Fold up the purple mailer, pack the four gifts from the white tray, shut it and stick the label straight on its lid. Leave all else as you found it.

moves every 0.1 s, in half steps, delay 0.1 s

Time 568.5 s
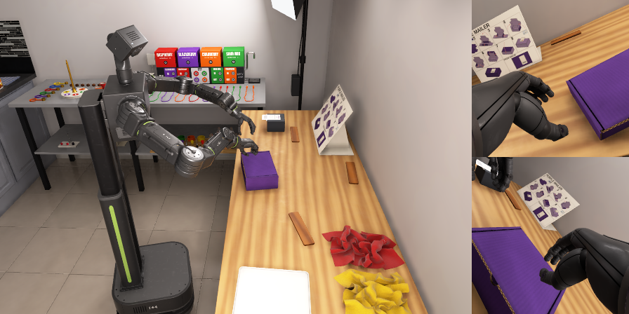C530 R509716629525594521580467550016t513528603i517555605m503558605r489557602l477559592e451673540 L506716684503596472401499487050t513492605i518429605m504429605r490429602l477427592e420666737

R510462472523484465500t500499501i501500500m500499500 L473470517519508502500
R511464473525486463500t499491503i500504501m500501501 L473470514519508502500
R515468476525488463500 L473470517517506501500
R518472478523494462500i500504501 L473472517517506501500
R519478482523500462500e447576508 L473472517517506501500
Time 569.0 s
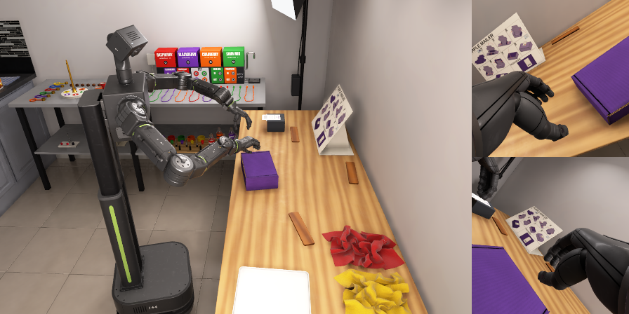C530 R513708624545580540563440549019t513524604i517556605m503556605r489557602l477559592e442676531 L501710688501599485400500492050t513492605i518429605m504429605r490429602l477427592e418661740

R526486487523510462500t500499500e444598532 L473472517517508501500
R530494491523516465500e438616558 L475472515517508501500
R531498494522522466500e432626584 L477474515516506500500
R531502494520524470500 L479478514514506501500
R522506492514520480500 L485484509
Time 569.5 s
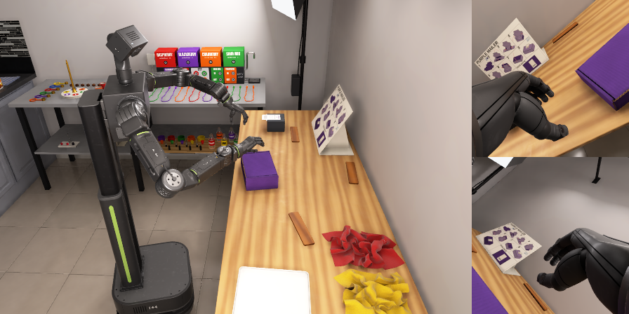C530 R519704623564561547549421536021t512522605i518556605m503557605r489557602l477558592e430695537 L497705691500600496400500497050t513492605i518429605m504429605r490429602l477427592e416657743

hold
hold
hold
hold
hold
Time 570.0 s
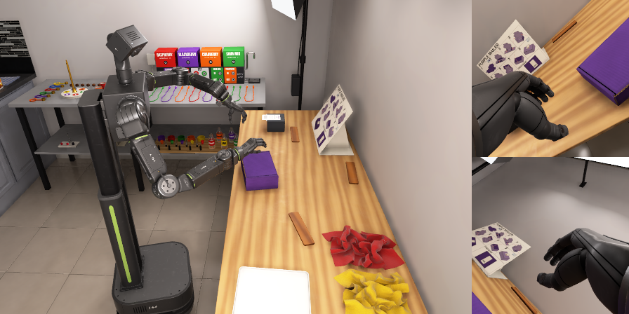C530 R522705622573552545544415528021t512522605i518556605m503557605r489557602l477558592e423706547 L495703692500600500400500499050t513492605i518429605m504429605r490429602l477427592e416656744

Rt500499500i500502500
Rt500492501i501510502m500505501r500496498l500499500
Rt500481501i501521502m501516502r501484487l502489496
Rt500472499i502525500m502526501r502476469l505477483
Rt500474498i502523497m502527499r502482461l505475468
Ri501514497m501519498r501492467l503486466
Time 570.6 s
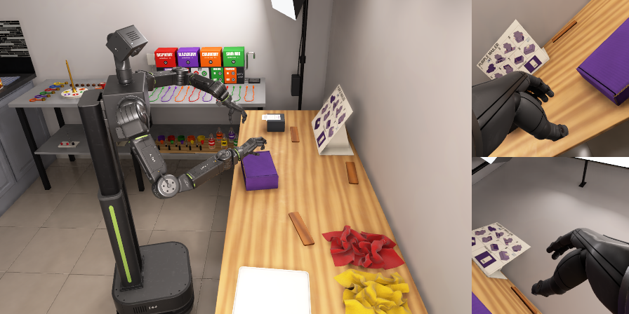C530 R522705622573552545544415527063t512502605i519579607m504576607r491536582l480541583e423706548 L495703692500600500400500499050t513492605i518429605m504429605r490429602l477427592e416656744

Rr500500483
Rr500501493l500500490
hold
Rl500500498
Rr500500499l500500498 B501504500
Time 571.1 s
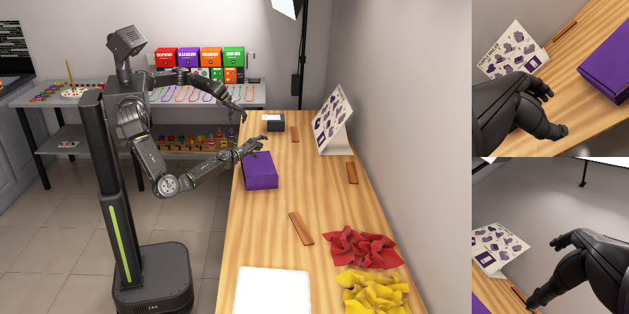C530 R522705622573552545544415527080t512490603i520589604m505589605r492534556l482532553e423706548 L495703692500600500400500499050t513492605i518429605m504429605r490429602l477427592e416656744

B502510499
Rl500500498 B504517498
B506524497
B508531497
B509538496
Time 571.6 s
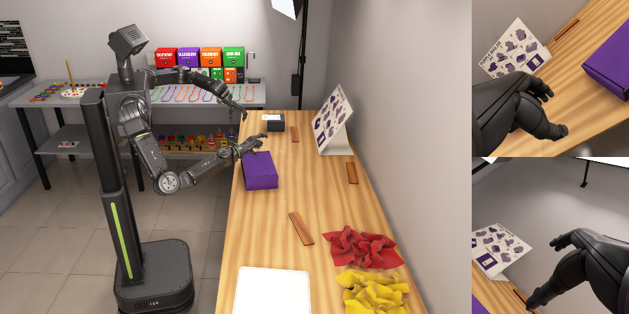C530 R522705629573552545544415527080t512490603i520589604m505589605r492534556l482533550e423706554 L496703699500600500400500499050t513492605i518429605m504429605r490429602l477427592e416656750

B510544495
B511549495
R496498502 B513554495
B514558494
B515562493
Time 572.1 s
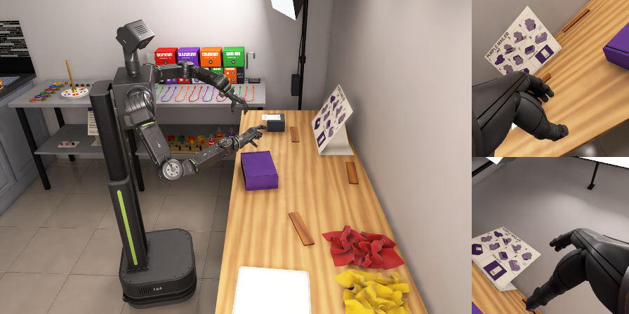C530 R523705652574552543545415526080t512490603i520589604m505589605r492534556l482533550e423706578 L498703723500600500400500501050t513492605i518429605m504429605r490429602l477427592e420656774

B515565493
B516568493
B517569493
B517570493
B517570493
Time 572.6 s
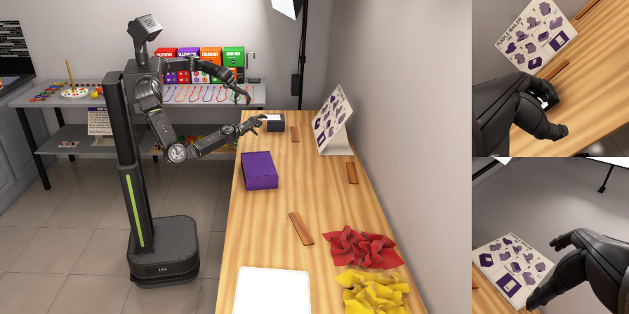C530 R526705685575552541546415525080t512490603i520589604m505589605r492534556l482533550e423706612 L502703756500600500400500504050t513492605i518429605m504429605r490429602l477427592e425656808

B516569493
B516568493
B516566493
B515563493
B514559494
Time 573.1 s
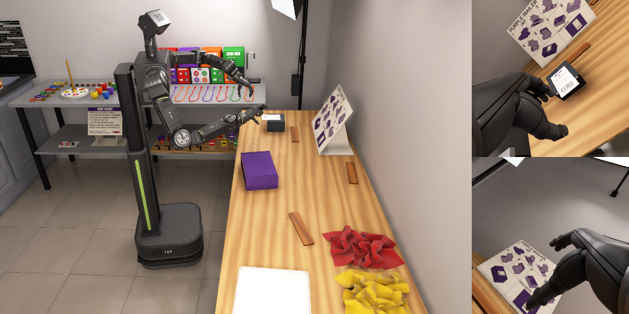C530 R529705718576552539546415524080t512490603i520589604m505589605r492534556l482533550e424706648 L507703790500600500400500506050t513492605i518429605m504429605r490429602l477427592e432656844

B513554494
B512549495
B510544495
B509539496
B508532497
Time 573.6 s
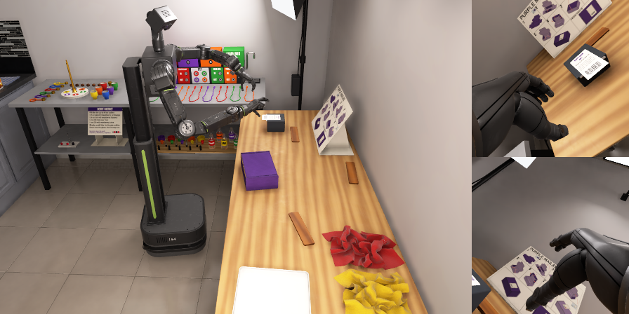C530 R532705742577552538547415523080t512490603i520589604m505589605r492534556l482533550e426706675 L512703815500600500400500508050t513492605i518429605m504429605r490429602l477427592e438656871

B506525498
B504518498
B503512498
hold
hold
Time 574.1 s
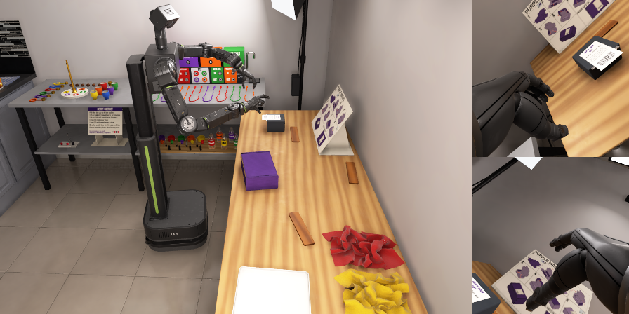C530 R534705752577552537547415523080t512490603i520589604m505589605r492534556l482533550e427706687 L514703824500600500400500509050t513492605i518429605m504429605r490429602l477427592e440656883

hold
hold
hold
hold
R499500502 L499500502
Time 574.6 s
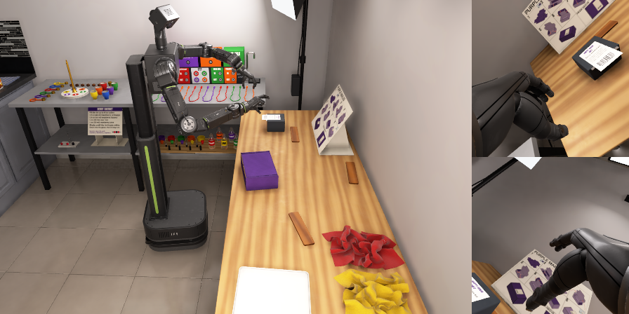C530 R534705751577552537547415523080t512490603i520589604m505589605r492534556l482533550e427706688 L514703824500600500400500509050t513492605i518429605m504429605r490429602l477427592e440656884

R497510500e502512501 L497510500e501512498
R497528497e502528501 L497526497e501530498
R497546497e500546503 L497546497e501546498
R498556499e499556507 L498556499e501556498
R499556502e501558506 L499556502e501556498
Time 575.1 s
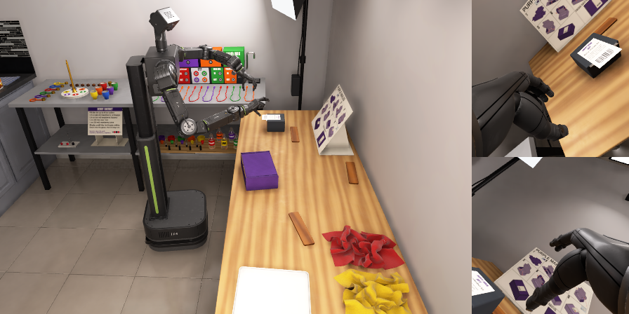C530 R533710751577552537547415523080t512490603i520589604m505589605r492534556l482533550e427710688 L514708824500600500400500509050t513492605i518429605m504429605r490429602l477427592e440660883

R499546502e505548497 L497546500e501550498
R497526500e507530495 L497526500e501532498
hold
hold
hold
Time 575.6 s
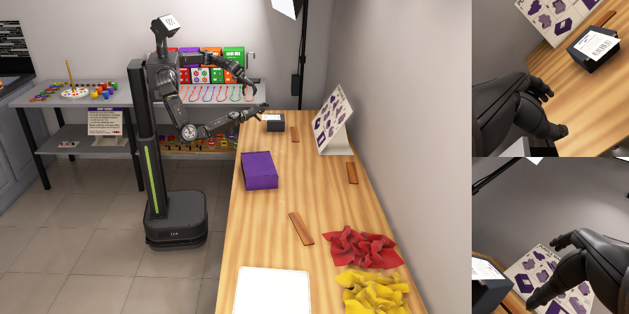C530 R534718751577552537547415523080t512490603i520589604m505589605r492534556l482533550e427718687 L514715824500600500400500509050t513492605i518429605m504429605r490429602l477427592e440668884

hold
hold
R487504523499510504500t500504501i500496501m500495500
R472508547498522509500t500510501i500490501m500489500
R460510568498532512500t500511501i500488501m500488500
R455512577497536513500t500513500i500488500m500488500
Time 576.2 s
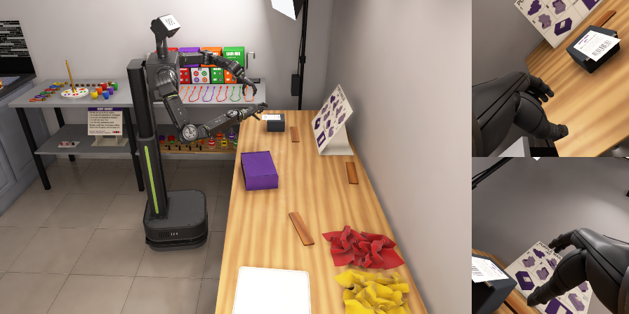C530 R531718755578554531551416520073t512496605i520582606m505582605r492534556l482533550e427719688 L514715824500600500400500509050t513492605i518429605m504429605r490429602l477427592e440668884

R455512582496536515500t500511500i500489500m500488500
R455514584497536516500t500512500i500489500m500488500
R456514583497538516500t500514500i500489500m500488500e493534613
R456514580497538516500t500512500i500489500m500488500e500522611
R458510577496536515500t500510500i500495500m500495500e511510601
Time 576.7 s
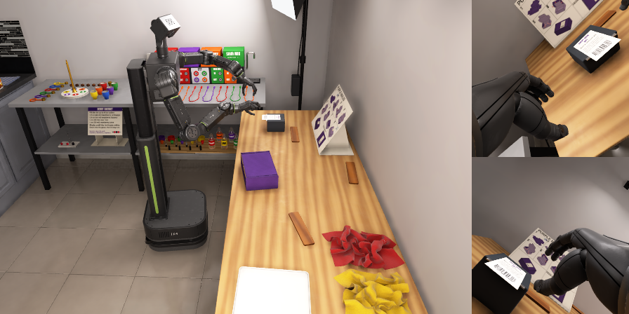C530 R522722771577563509563422506038t512514605i520565606m505564605r492534556l482533550e426726706 L514715824500600500400500509050t513492605i518429605m504429605r490429602l477427592e440668884

R463508568497532513500t500503500i500494500m500495500e510504593
R472506547498522509500t500503500i500496500m500497500
Rt501504499i500495499m500496499
Rt502518495i499490497m500491497r500500498l501501498
Rt500504499i500497499m500498499r500500499l501500500
